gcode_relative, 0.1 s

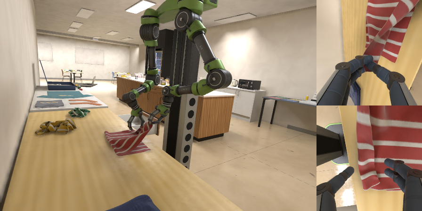R 224 -86 861, 7 13 -99, 100 -1 7, 64, tips 0 -41 145, 12 40 147, -12 40 147. L 227 127 967, 76 -1 -64, -64 0 -76, 0, tips 0 1 143, 12 -1 145, -12 -6 148. Base. Camera 784 1032 1309, -54 -81 -21, -84 54 7

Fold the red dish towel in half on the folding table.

T1 G91 G1 X0.2 Y2.1 Z-2.0 A1.3 B0.0 C0.0 S64.4
